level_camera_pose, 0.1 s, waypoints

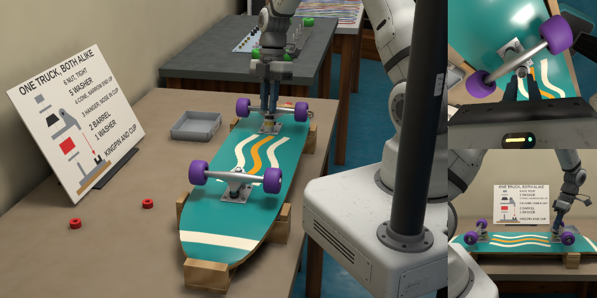R 104 525 1374, -8 97 -24, 72 -11 -68, 18. Base. Camera 1489, -1 43 90, 100 3 0
R526631594492597476572489432018 B500500500

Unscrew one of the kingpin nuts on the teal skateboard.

R526632594492597476528479406018 B501500500
